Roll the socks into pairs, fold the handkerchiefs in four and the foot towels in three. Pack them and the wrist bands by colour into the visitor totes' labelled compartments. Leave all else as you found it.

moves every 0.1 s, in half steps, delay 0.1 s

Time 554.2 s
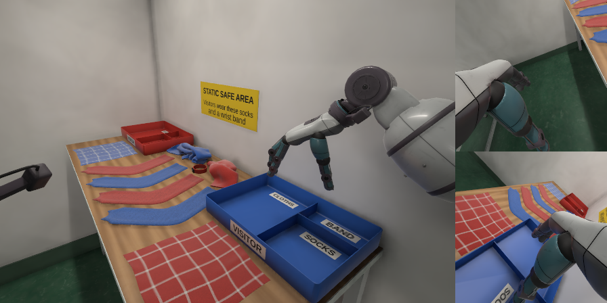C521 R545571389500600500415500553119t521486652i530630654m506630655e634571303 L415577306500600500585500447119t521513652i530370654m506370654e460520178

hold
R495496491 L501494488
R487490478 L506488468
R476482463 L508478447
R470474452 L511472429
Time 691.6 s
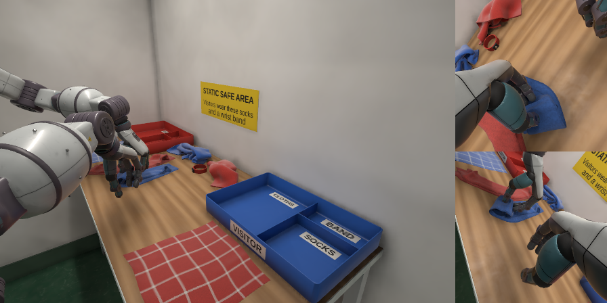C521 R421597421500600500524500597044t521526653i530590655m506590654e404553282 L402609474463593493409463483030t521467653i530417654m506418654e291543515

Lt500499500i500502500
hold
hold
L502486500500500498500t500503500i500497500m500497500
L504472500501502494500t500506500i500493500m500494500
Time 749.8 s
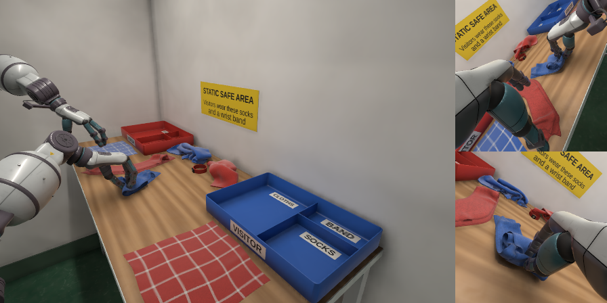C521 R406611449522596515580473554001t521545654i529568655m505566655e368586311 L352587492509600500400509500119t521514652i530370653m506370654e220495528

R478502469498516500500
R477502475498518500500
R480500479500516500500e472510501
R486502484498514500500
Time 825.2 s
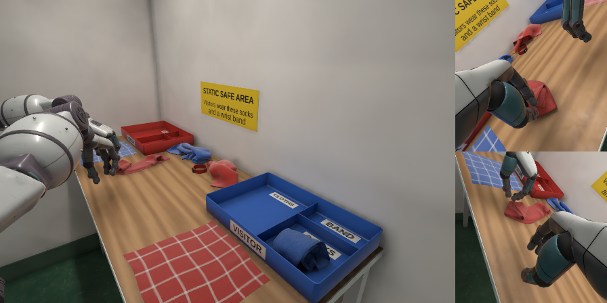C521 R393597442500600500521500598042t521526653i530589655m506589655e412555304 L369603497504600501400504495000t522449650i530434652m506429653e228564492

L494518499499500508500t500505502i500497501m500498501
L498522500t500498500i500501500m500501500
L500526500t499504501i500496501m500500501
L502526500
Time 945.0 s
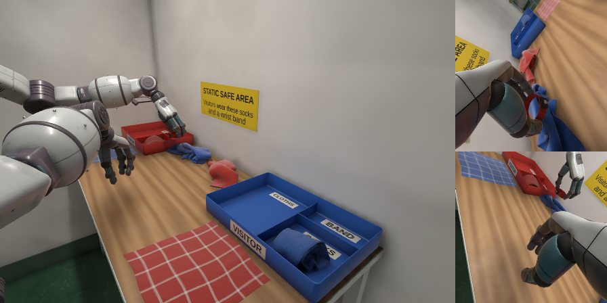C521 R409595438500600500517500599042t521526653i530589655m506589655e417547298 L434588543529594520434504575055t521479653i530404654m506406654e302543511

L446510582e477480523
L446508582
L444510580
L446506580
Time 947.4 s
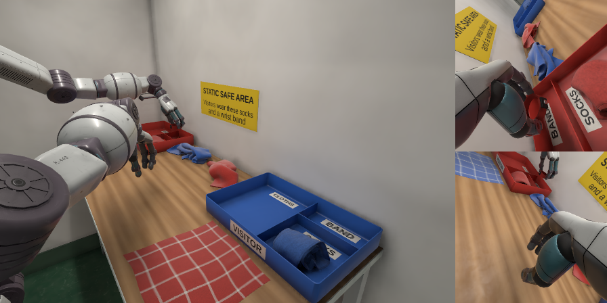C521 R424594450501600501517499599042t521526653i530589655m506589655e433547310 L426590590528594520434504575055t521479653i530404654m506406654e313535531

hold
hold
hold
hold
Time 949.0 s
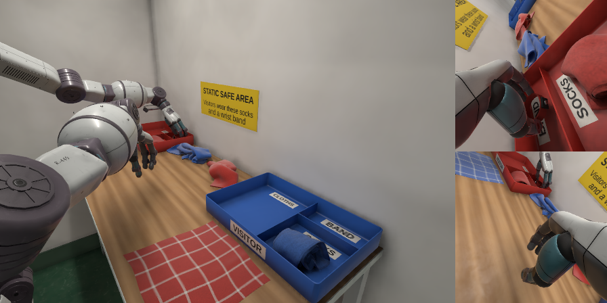C521 R425595450501600501517499599042t521526653i530589655m506589655e433547310 L430609593528594520434504575054t521479653i530404654m506407654e327534526

L500504500
R500500500
hold
hold
L500502500
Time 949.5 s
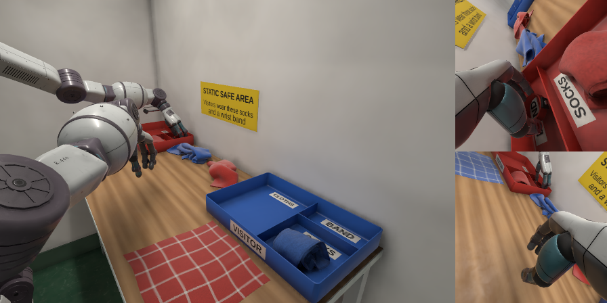C521 R425595450501600501517499599042t521526653i530589655m506589655e433547310 L430610593528594520434504575054t521479653i530404654m506407654e327534526

L498506500
L498510500
L500512500
L500512500
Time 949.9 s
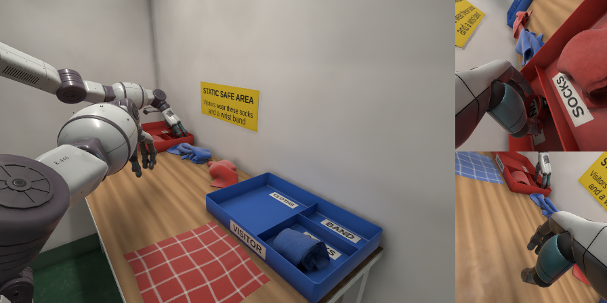C521 R425595450501600501517499599042t521526653i530589655m506589655e433547310 L430612593528594520434504575054t521479653i530404654m506407654e328534526

L500512498
L498510498
L500506500
L498506500
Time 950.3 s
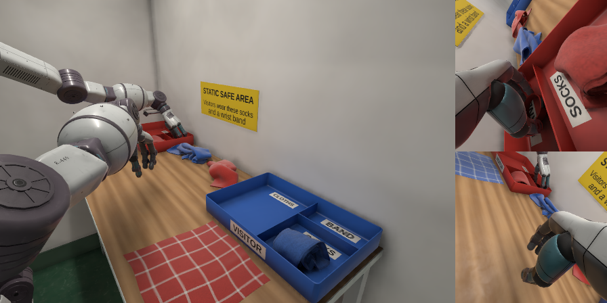C521 R425595450501600501517499599042t521526653i530589655m506589655e433547310 L430613593528594520434504575054t521479653i530404654m506407654e329534525

hold
L500500502
L502494502
hold
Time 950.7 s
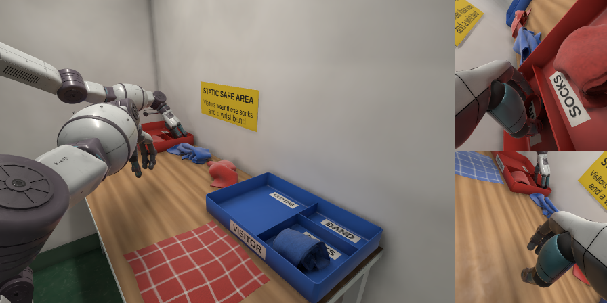C521 R425595450500600501517499599042t521526653i530589655m506589655e433547310 L430613593528594520434504575054t521479653i530404654m506407654e329534525

hold
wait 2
L500498500t501493500i500506500
L500496500t500497500i500502500
Lt500501500i500499500m500499500
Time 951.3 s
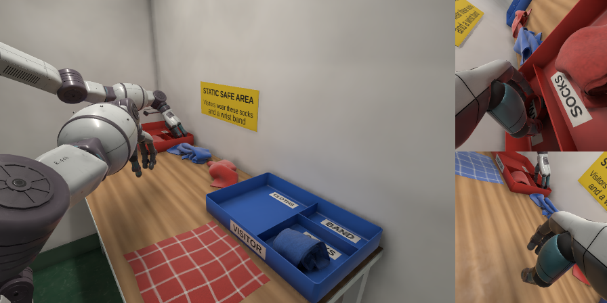C521 R425595450501600501517499599042t521526653i530589655m506589655e433547310 L430612593528594520434504575054t521479653i530404655m506407654e328534526

hold
Lt500501500i500499500m500499500
L500500500i500499500m500498500
Lt500503500i500497500m500497500
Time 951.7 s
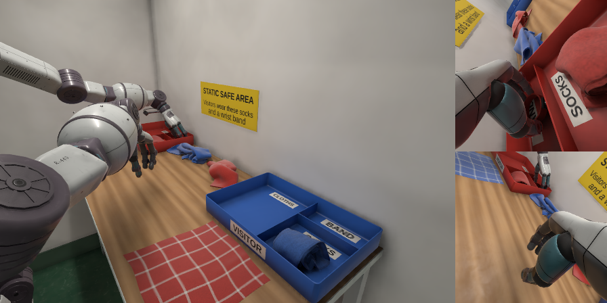C521 R425595450501600501517499599042t521526653i530589655m506589655e433547310 L430612593528594520434504575057t521481653i530402655m506405654e328534526

Lt500506500i500494500m500492500
Lt500509500i500491500m500490500
Lt501507500i500494500m500492500
hold
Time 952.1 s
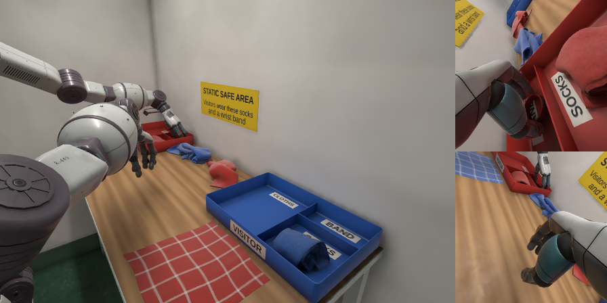C521 R425595450501600501517499599042t521526653i530589655m506589655e433547310 L430612593528594520434504575073t521488653i530394655m505396654e328534526

hold
hold
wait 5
L498486498
L497468496
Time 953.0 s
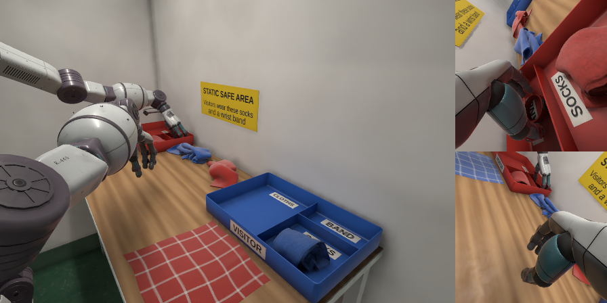C521 R425595450500600501517499599042t521526653i530589655m506589655e433547310 L430611593528594520434504575076t521490653i530393655m505394654e327534526

L495452495
L493442491498498500500
L492438483496496502500
L489440476496494503500
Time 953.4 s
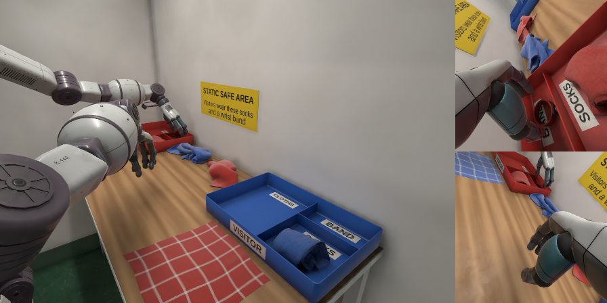C521 R425595450501600501517499599042t521526653i530589655m506589655e433547310 L428600591527594520432504574077t522490653i530393655m505394654e318537528

L491440475493494505500
L491442475493494505500
L494454479494496503500
L496470485496496502500
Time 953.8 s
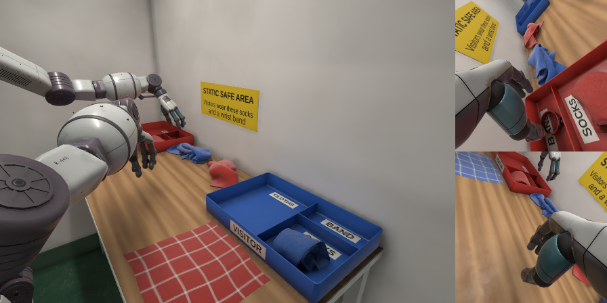C521 R425595450501600501517499599042t521526653i530589655m506589655e433547310 L426588586523596518429504570077t522490653i530393655m505394654e310537530

hold
L500496500498500500500
hold
hold
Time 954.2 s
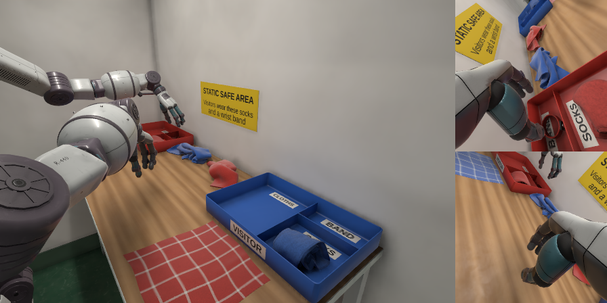C521 R425595450501600501517499599042t521526653i530589655m506589655e433547310 L426586585522596517429504570077t522490653i530393655m505394654e310537531

hold
hold
R518496504500508500500t500501500m500499500 L506498481t500495500i500503500m500503500
R537494509502516498500 L513496457498500502500t500492500i500507500m500507500
R555496513502524498500 L520496438498500504500t500489500i500510500m500510500e489512495
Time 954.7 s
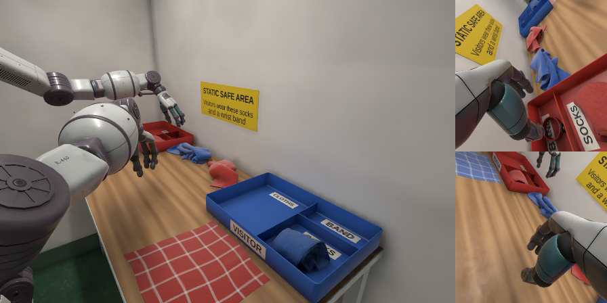C521 R429594451501600501522499597041t521527653i530589655m506589655e433547311 L427586581522596516429505570069t522486653i530396655m505397654e309539530

R565500514502528500500 L525494426498500504500t500489500i500511500m500511500
R573500515502532500500 L528492419498500504500t500490500i500511500m500511500
R575502515500534498500 L528496415496500503500t500499500i500502500m500501500
R577502515500534498500 L531494413496500503500t500489498i500508499m500504499
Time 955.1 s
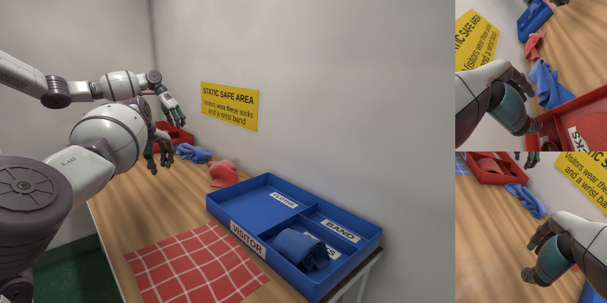C521 R443594454501600502543498590041t521527653i530589655m506588655e433549314 L432585564519597515428503570046t522475653i530409655m506409654e307542528

R576500517502534498500 L533494413496500503500t499500500i500503500m500502500
R578504518502534498500 L535496414496500503500t500501500i500501500m501500500
R578508518502534496500e500512534 L535502414t501492499i500506499m500503500
R578516520500532496500e499512538 L536504416498500502500t500499500i499500500m500501500
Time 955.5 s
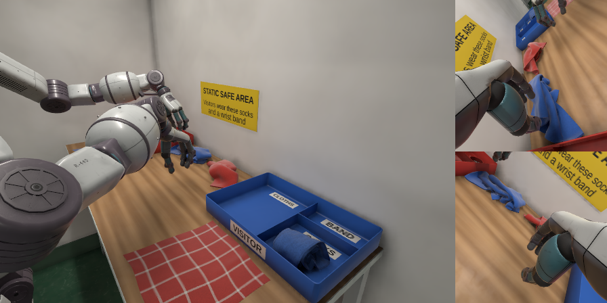C521 R460595457501600503564497577041t521527653i530589655m506588655e432552320 L439584546516598513428503569040t522472653i530412654m506410654e310546525

R580524522500532496500e497516542 L538506416498502502500t500496500i500503500m500502500
R580534522500532496500e492520547 L540504416498502502500t499504501i500497501m500500501
R580538522500532496500e492518549 L540506418498500502500
R574534521502528496500 L537502426t500503500
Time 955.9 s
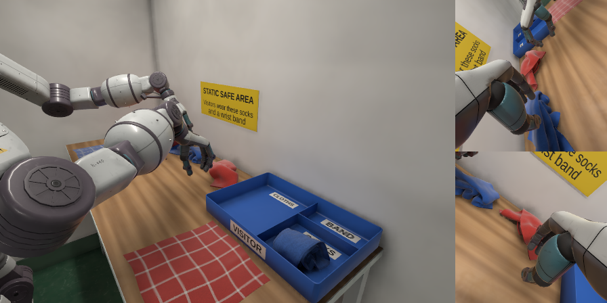C521 R477601462503600502580496560041t521527653i530589655m506588655e431555330 L447585528515598511428503569039t521471653i530413655m506411655e316549520

R564528518502524496500 L532502435498500500500i500499500
R549526514500520498500 L522506448
R537518511500514496500 L517504462498500502500
R519508506500508496500 L508500481
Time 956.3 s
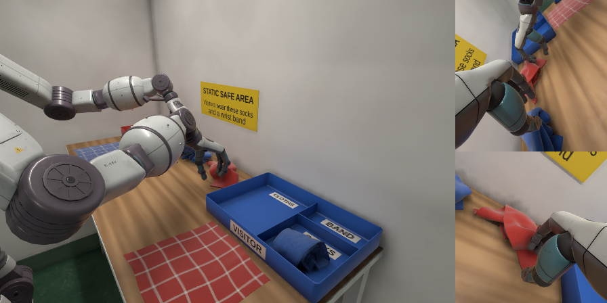C521 R488606465504600503588495548041t521527653i530589655m506588655e430557338 L452586517514598511428503569041t521473653i530412655m506412655e320551516

R506504501 L503500494
hold
hold
hold
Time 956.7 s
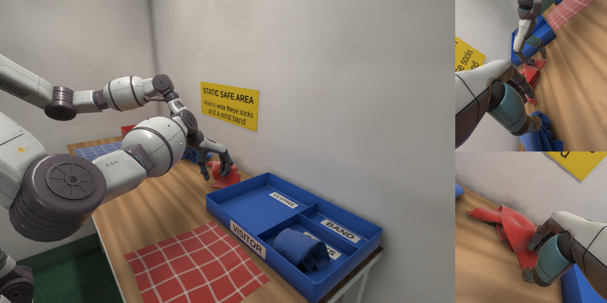C521 R488607465505600503588494547041t521527653i530589655m506588655e430558339 L453586516514599510428503569041t521473653i530412655m506412655e320551516

hold
hold
R502502500
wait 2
L502500500
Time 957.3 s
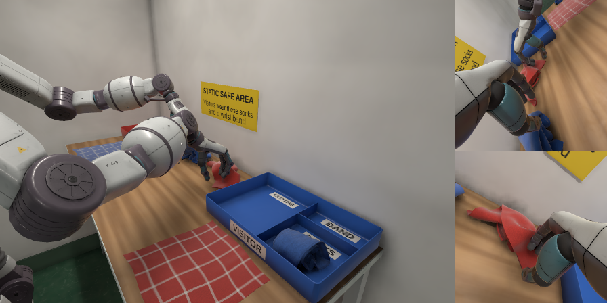C521 R489607465505600503588494547041t521527653i530589655m506588655e430558339 L453586516514599510428503569041t521473653i530412655m506412655e320551516

hold
R500502500
R500510500
R498518500
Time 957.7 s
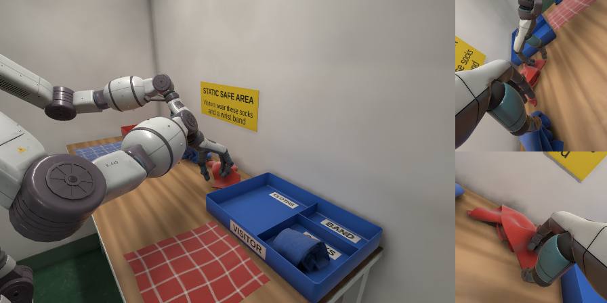C521 R489608465505600503588494547041t521527653i530589655m506588655e430558339 L453586516514599510428503569041t521473653i530412655m506412655e321551516

R498524500500500502500
R500522498
R502518498 L500500500
R500512500
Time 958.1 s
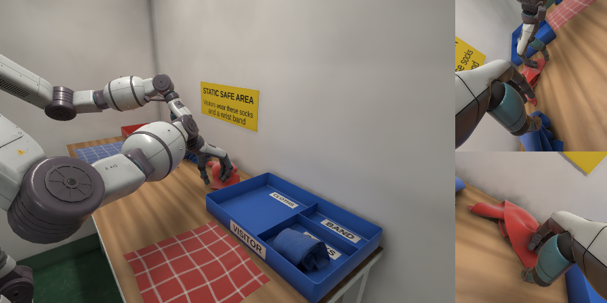C521 R489612464504600503588495547041t521527653i530589655m506588655e429559339 L453586516514599510428503569041t521473653i530412655m506412655e321551516

hold
R500502500i500499500
Rm500501499
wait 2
R500502500
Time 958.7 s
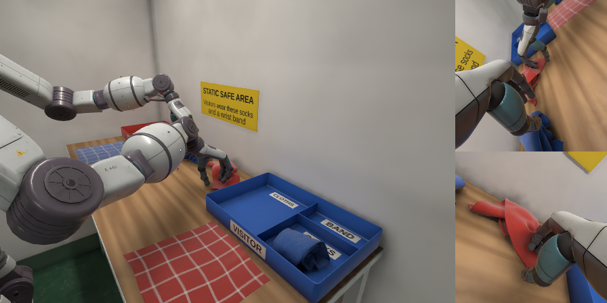C521 R489613465505600503588495547041t521527653i530588655m506589654e429559339 L453586516514599510428503569041t521473653i530412655m506412655e321551516

R500504500
Ri501501500m499500501
R500504500
hold
R502504500
hold
Rm501500500
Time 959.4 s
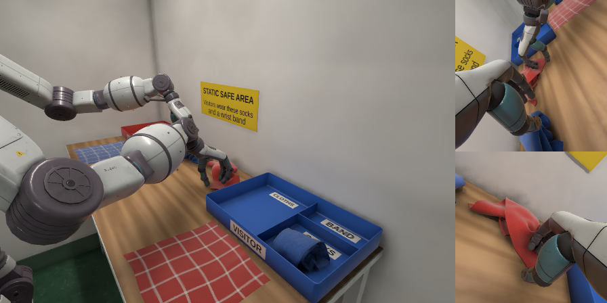C521 R489613465505600503588495547041t521527653i530589654m506589654e428560339 L453586516514599510428503569041t521473653i530412655m506412655e321551516

R500502500i499500500
hold
R502502500t500504500i500497500m500497500
R504502502t500505500i500496500m500495500
R506502503t500505500i500496500m500495500
R506502503t500505500i500496500m500495500
